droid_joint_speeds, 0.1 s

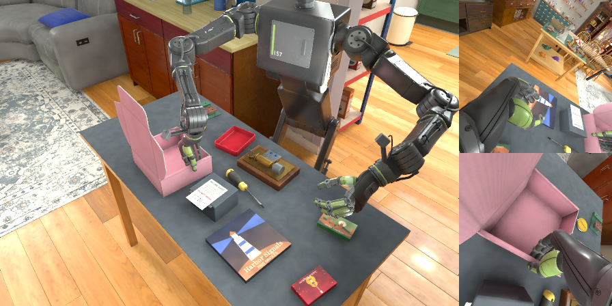R joints 82 18 -103 69 84 -89 163, 538 -122 69, 12 32 -94, -33 -88 -35, 8, tips 15 33 125, 21 56 125, 4 57 125, -13 56 121, -28 54 109. L joints 37 68 -35 84 111 -45 37, 554 346 225, 13 -88 -46, -93 -28 26, 31, tips 15 -24 125, 21 -70 125, 4 -70 125, -12 -71 122, -28 -73 109. Torso joints 464. Base. Camera 1196 517 898, -62 -45 -65, -58 82 -1

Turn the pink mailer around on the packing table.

[0.00, 0.00, 0.00, 0.00, 0.00, 0.00, 0.00, 0.86, -0.001, -0.019, 0.003, 0.001, 0.021, 0.000, 0.000, 0.021, 0.002, -0.001, 0.021, 0.001, 0.000, 0.030, 0.000, 0.00, 0.00, 0.00, 0.00, 0.00, 0.00, 0.00, 0.68, 0.000, 0.000, 0.000, 0.000, 0.000, 0.000, 0.000, 0.000, 0.000, 0.000, 0.000, 0.000, 0.000, 0.000, 0.000, 0.000, 0.000, 0.000, 0.00]
